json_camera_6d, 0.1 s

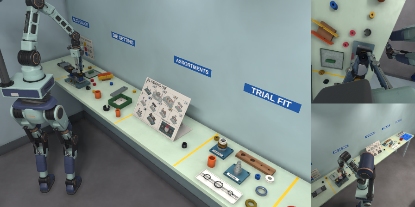R -605 -272 2200, 0 84 54, -26 52 -82, 31. Base. Camera 1089, 0 -85 -53
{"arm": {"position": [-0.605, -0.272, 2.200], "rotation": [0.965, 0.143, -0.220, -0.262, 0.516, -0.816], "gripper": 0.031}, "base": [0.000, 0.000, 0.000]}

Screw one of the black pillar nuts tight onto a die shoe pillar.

{"arm": {"position": [-0.605, -0.271, 2.198], "rotation": [0.741, 0.362, -0.566, -0.672, 0.397, -0.626], "gripper": 0.001}, "base": [0.000, 0.000, 0.000]}
